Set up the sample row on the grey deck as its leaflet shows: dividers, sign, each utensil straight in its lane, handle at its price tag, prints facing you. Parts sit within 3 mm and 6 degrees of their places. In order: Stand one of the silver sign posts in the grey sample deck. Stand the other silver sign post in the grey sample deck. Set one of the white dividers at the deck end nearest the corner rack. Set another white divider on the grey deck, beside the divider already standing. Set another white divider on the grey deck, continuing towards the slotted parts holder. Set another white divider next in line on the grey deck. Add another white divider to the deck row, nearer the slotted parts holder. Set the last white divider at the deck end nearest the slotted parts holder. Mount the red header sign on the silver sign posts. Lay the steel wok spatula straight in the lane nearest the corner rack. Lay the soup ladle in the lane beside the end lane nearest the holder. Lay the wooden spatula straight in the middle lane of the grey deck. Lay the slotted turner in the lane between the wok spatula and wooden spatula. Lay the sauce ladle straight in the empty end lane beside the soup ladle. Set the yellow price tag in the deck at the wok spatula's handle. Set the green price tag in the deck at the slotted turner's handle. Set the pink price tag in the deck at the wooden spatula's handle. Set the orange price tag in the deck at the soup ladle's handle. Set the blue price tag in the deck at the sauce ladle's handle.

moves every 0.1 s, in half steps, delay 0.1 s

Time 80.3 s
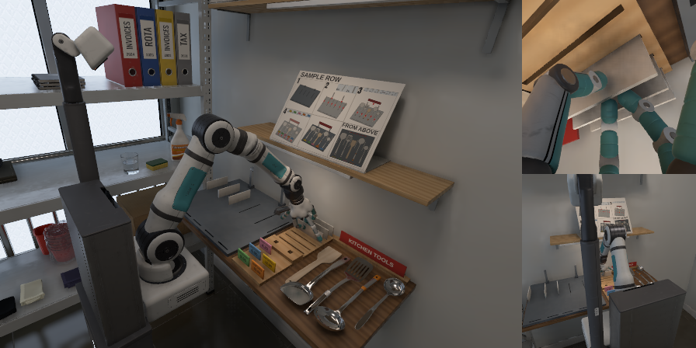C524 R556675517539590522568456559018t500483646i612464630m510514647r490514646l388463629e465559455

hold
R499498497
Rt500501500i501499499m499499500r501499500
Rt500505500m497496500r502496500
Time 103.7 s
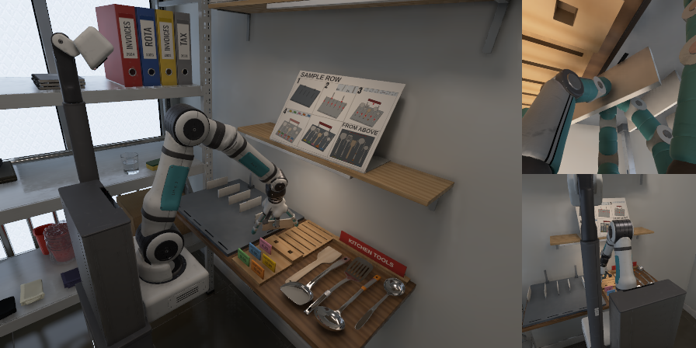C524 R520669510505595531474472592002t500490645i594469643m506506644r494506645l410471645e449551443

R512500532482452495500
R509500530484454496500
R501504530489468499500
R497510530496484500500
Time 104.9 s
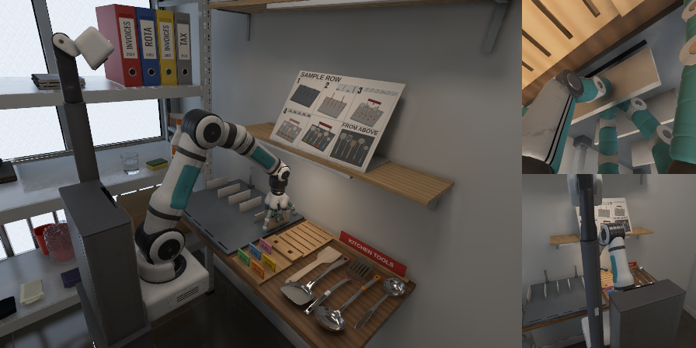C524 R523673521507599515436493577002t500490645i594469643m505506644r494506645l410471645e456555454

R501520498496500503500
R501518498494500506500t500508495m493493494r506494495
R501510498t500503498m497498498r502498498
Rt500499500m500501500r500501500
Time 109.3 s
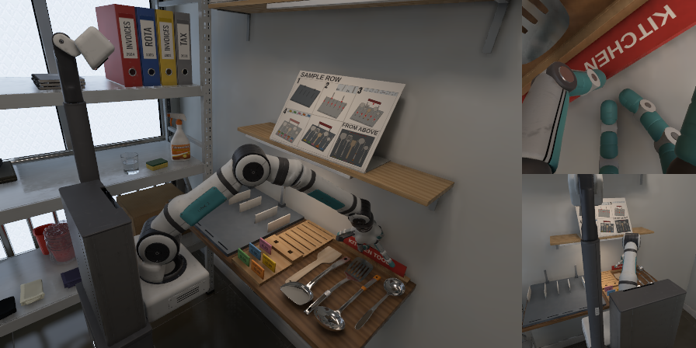C524 R613668480546579540560439552022t500481647i613464629m511515647r489515647l389464630e492576439

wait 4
R497498501
hold
hold
hold
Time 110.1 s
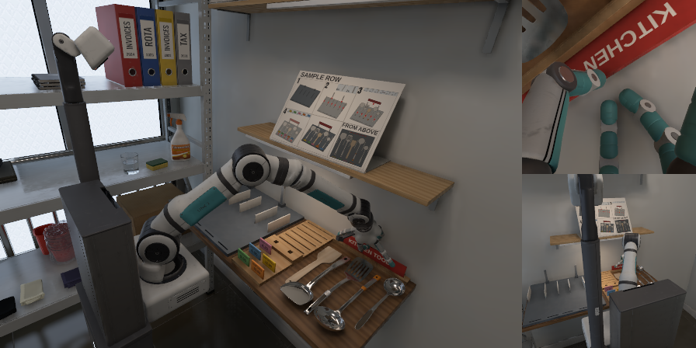C524 R613668481546579540560439552022t500481647i613464629m511515647r489515647l389464631e492576439

R500516500
R501534503
R501542503
R502536501
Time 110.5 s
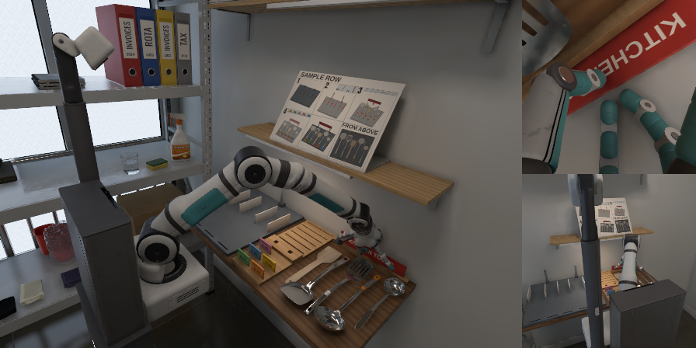C524 R613674481546579540560439552022t500481647i613464629m511515647r489515647l389464630e495578440

R500520500
hold
hold
Rt500502500m499499500r501499500l499500499
Rt500505500m497496500r503496500
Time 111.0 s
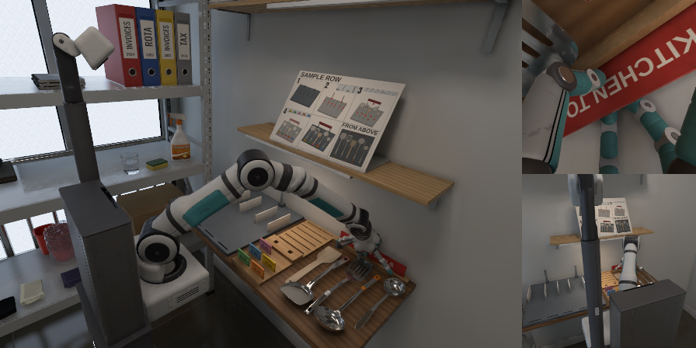C524 R614677481546579540560438552022t500481647i613464629m511515647r489515647l389464631e496579440

Rt500505500
Rt500505500m497496500r503496500l498499498
Rt500505500m496496500r503496500
Rt500502500m496495500r503496500
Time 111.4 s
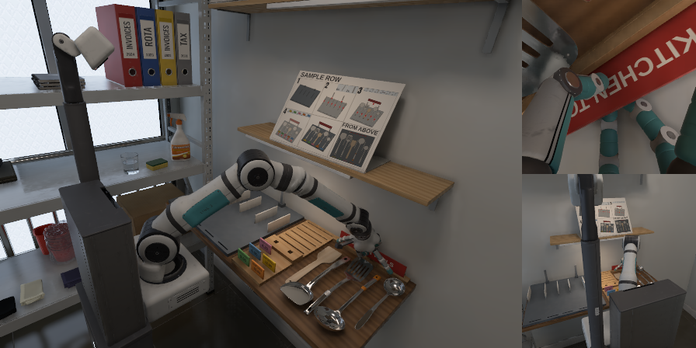C524 R614677481546579540560439552013t500486647i613464629m509511647r491512647l390464632e496579440

Rt500502499m499498499r501498499
Rt500509495i498500502m495493495r505493495l500500499
Rt500517489i496501504m492488490r509488491l503501502
Rt500522485i494502505m489485488r511485488l505502505
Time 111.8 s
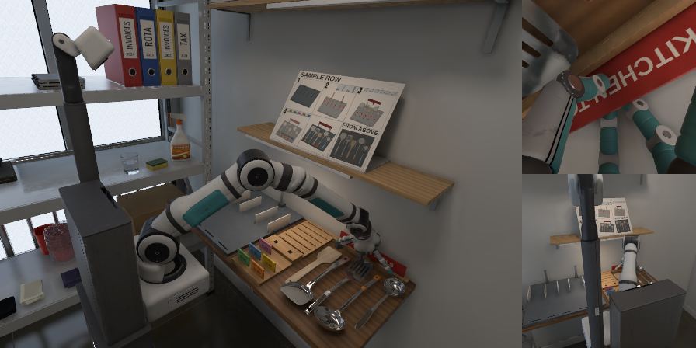C524 R613677481546579540560439552007t500488647i612464630m507509647r493509647l390464632e496580440

Ri494502505l505502504
Ri494502505l504502503
Ri494502505l504501503
Ri494502504l506502504
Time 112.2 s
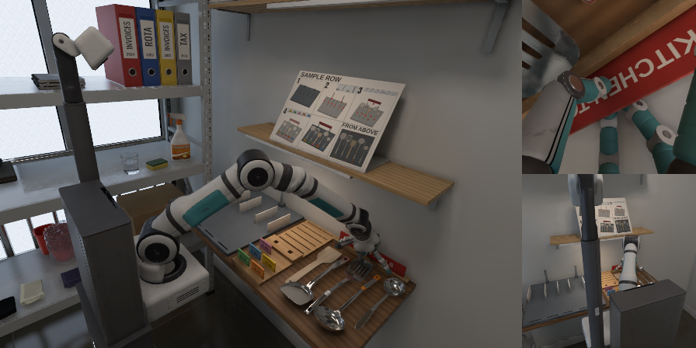C524 R613677481546579540560439552004t500490646i605466636m506508646r494508646l397467638e496580440

Ri494502504
R497492501i494502504
R490476497i493502504l504501502
R479458493
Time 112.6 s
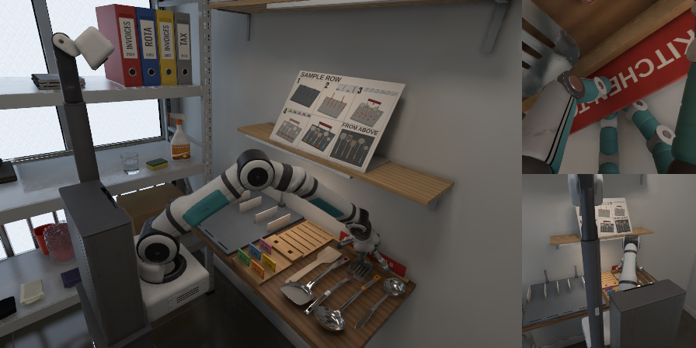C524 R613677481546579540560439552004t500490646i598468640m506508646r494508646l402468641e495579440

R450450495t500519487i496501502m490486489l504501502
R424452506499500502500t500518488i496501502r510488490l504501502
R408460525
R403470542496500503500i497501501l503501501
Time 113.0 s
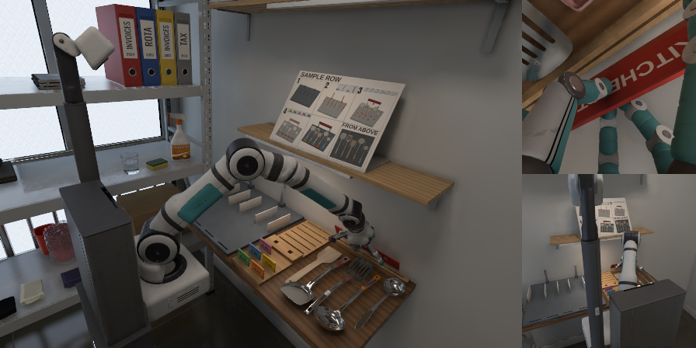C524 R604668481546579540560439552002t500491645i592470644m506507645r494507645l407470643e486569439

R404474549496500503500
R406472550498500503500l502501501
R404472549497500505500
R404474549
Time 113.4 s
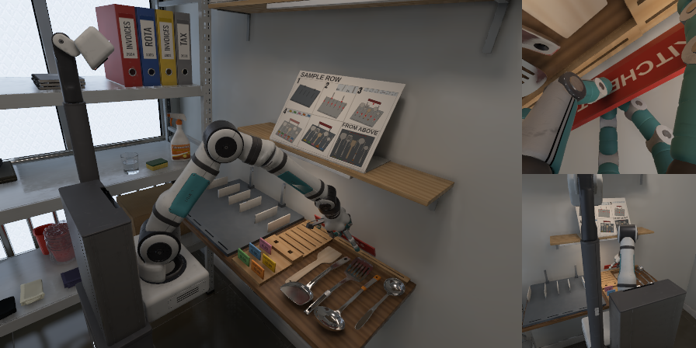C524 R581661492545581538561441553002t500491645i589471645m506507645r494507645l410471645e467557442

R406474550498498503500
R409476552498498503500
R415480554
R421484555
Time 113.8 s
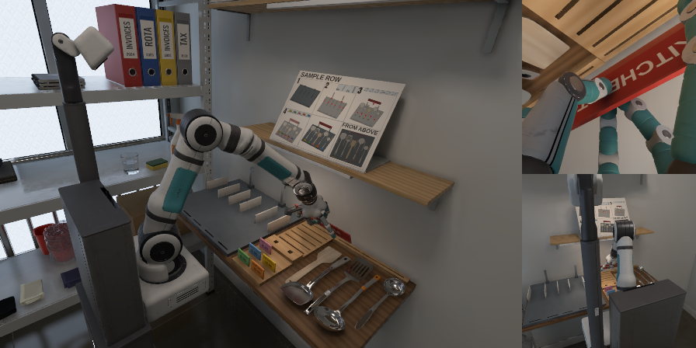C524 R560656504543582537562443554002t500491645i589471645m506507645r494507645l411471645e454552442

R428486556m490488490r511489491
R433486559503500499500
R433488559
R432490561503500499500
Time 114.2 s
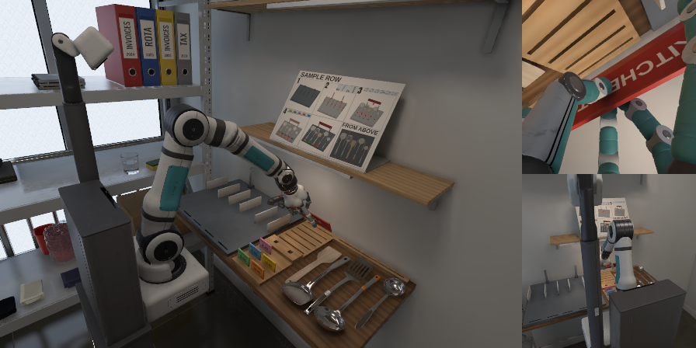C524 R545654516544582537562442554002t500491645i589471645m506507645r494507645l411471645e446550442

R432488561
R433488559503500499500
R435488560504500497500
R437488563
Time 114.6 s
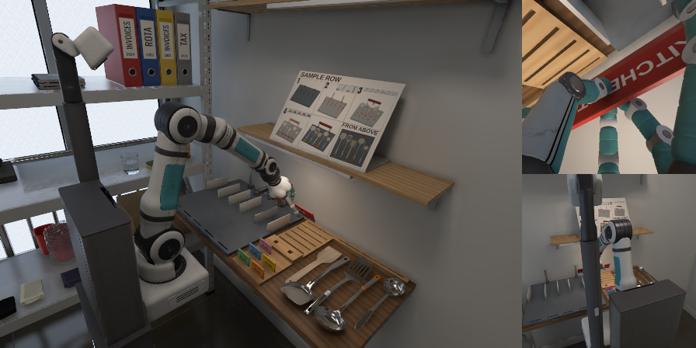C524 R530652530545581538561441553002t500491645i589471645m506507645r494507645l411471645e441549443

R441484573505498496500
R444482584508498493500
R448478594511500488500
R453472602512500486500
